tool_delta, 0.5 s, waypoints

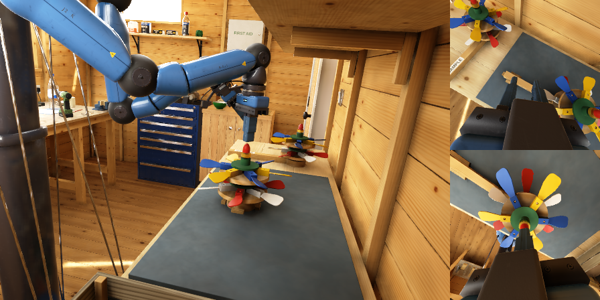R 84 198 847, 0 100 0, 53 0 -85, 0. L 88 177 1074, 67 73 8, 12 0 -99, 33. Base. Camera 432, 2 27 96, 100 -8 0

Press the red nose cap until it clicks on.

R500499514500500500500 L500500500 B500500500
